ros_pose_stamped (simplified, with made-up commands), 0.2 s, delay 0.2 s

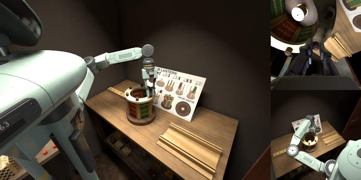R 557 -314 220, -25 -7 -97, 26 -97 0, 17. Base. Camera -72 -377 631, 83 21 -52, 20 -98 -7
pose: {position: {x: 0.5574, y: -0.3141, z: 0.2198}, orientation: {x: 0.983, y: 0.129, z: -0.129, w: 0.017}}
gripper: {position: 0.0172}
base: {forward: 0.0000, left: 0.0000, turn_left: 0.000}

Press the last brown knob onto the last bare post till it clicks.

pose: {position: {x: 0.5574, y: -0.3141, z: 0.2198}, orientation: {x: 0.983, y: 0.129, z: -0.129, w: 0.013}}
gripper: {position: 0.0304}
base: {forward: -0.0001, left: 0.0000, turn_left: 0.000}
